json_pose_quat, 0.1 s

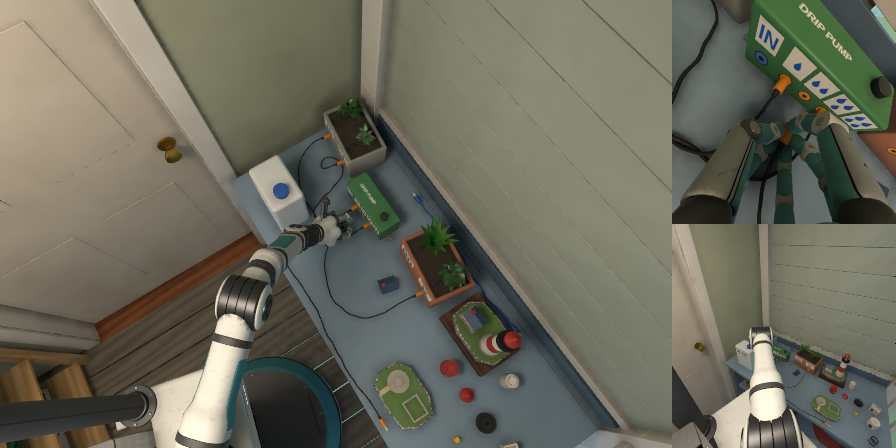R 546 554 43, 65 20 -74, 8 -98 -20, 9, tips 0 -12 146, 19 -6 145, 7 10 146, -7 11 145, -12 -4 145. Base. Camera 418 92 1474, 7 32 -95, 95 -32 -4
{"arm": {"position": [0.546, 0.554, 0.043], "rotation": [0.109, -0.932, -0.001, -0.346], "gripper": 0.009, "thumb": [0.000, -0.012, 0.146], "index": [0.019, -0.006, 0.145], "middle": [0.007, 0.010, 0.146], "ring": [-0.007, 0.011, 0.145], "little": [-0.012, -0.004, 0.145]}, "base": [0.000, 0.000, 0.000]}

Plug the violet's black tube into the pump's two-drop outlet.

{"arm": {"position": [0.557, 0.559, 0.034], "rotation": [0.107, -0.929, 0.020, -0.353], "gripper": 0.000, "thumb": [-0.001, 0.001, 0.138], "index": [0.009, -0.003, 0.140], "middle": [-0.006, -0.006, 0.132], "ring": [0.000, -0.005, 0.135], "little": [0.004, 0.004, 0.135]}}
